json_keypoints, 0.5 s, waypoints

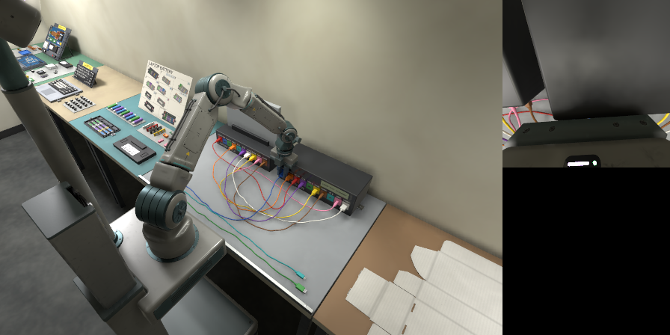R 613 -46 52, 0 0 -100, -1 -100 0, 21. Base. Camera -180 -532 890, 58 49 -66, 64 -77 -1
{"arm": {"points": [613.2, -46.5, 171.9, 613.4, -26.0, 51.9, 612.8, -66.6, 51.8]}, "base": [0.0, 0.0, 0.000]}

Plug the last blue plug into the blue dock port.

{"arm": {"points": [598.2, -32.6, 201.4, 596.6, -11.5, 81.5, 599.4, -53.3, 81.4]}, "base": [-0.4, 0.0, 0.000]}
